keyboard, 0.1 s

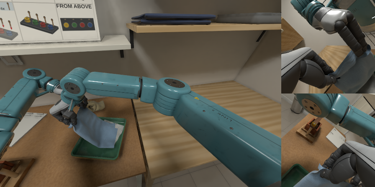R -293 342 237, 0 100 -1, -100 0 7, 0, tips 15 35 124, 20 48 124, 4 47 125. L -287 342 337, 38 93 -3, -92 38 6, 0, tips 15 -36 125, 21 -49 125, 7 -46 125. Base. Head -12 38. Camera 554, 0 62 79, 100 0 0

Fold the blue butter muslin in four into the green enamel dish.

R> a1 f1
